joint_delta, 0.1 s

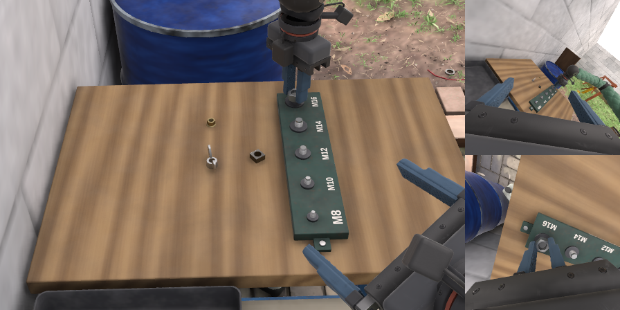R joints 109 79 -111 120 91 -86 17, 617 -475 891, 0 0 -100, -40 92 0, 23. L joints 48 29 -24 118 -94 64 11, 726 32 1135, 26 -94 -23, -86 -33 40, 110. Torso joints 561. Camera 931 389 1575, -16 -72 -68, -97 24 -1

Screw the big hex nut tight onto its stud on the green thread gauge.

R512500488499503502773477 L501500500500500500501500 T499
